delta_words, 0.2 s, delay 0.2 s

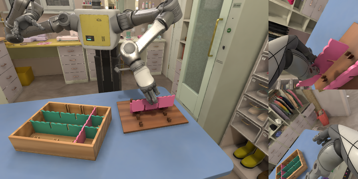R -546 109 819, 67 42 -61, -72 20 -66, 104, tips 9 -10 133, 25 112 135, 7 113 135, -11 113 131. L 84 350 534, 45 89 11, -23 0 97, 1, tips 17 -41 134, 25 -57 136, 7 -58 135, -11 -44 64. Base. Camera 454, 1 49 87, 100 -1 0

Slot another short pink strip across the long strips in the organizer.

R right 0 tipaway 0 L left 1 up 41 tipaway 0 close 1t501490497i499506498m500504498r500499496 B500500500
